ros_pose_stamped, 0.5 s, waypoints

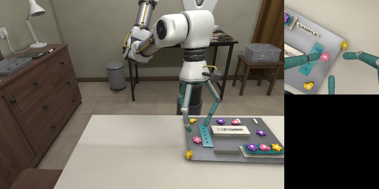R 544 -29 91, 19 7 -98, 10 -99 -5, 57, tips 0 -35 200, 30 17 199, -30 17 199. Camera 992 -90 467, -84 -19 -52, -19 98 -6
pose: {position: {x: 0.5440, y: -0.0294, z: 0.0909}, orientation: {x: -0.994, y: -0.045, z: -0.097, w: 0.032}}
gripper: {position: 0.0569}
thumb: {thumb_x: 0.0000, thumb_y: -0.0349, thumb_z: 0.1997}
index: {index_x: 0.0303, index_y: 0.0172, index_z: 0.1992}
middle: {middle_x: -0.0303, middle_y: 0.0171, middle_z: 0.1992}

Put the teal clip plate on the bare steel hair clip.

pose: {position: {x: 0.5312, y: 0.0130, z: 0.0774}, orientation: {x: -0.999, y: -0.034, z: -0.001, w: 0.000}}
gripper: {position: 0.0573}
thumb: {thumb_x: 0.0000, thumb_y: -0.0351, thumb_z: 0.1997}
index: {index_x: 0.0305, index_y: 0.0174, index_z: 0.1992}
middle: {middle_x: -0.0305, middle_y: 0.0174, middle_z: 0.1992}
